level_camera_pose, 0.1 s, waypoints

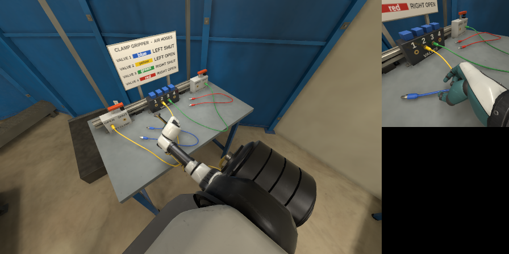R -156 642 566, -54 78 31, 49 0 87, 16, tips 15 25 124, 15 69 125, 6 44 74, -10 41 66, -22 40 59. Base. Head -48 49. Camera 688, 0 76 65, 100 0 0
R461661391446578531549500587016t500500500i500500500m500500500r500500500l500500500 B500500500 E500500

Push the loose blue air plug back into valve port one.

R460655392446578531549500587015t501499500i500498500m500499500l501500501 B500501500 E502500
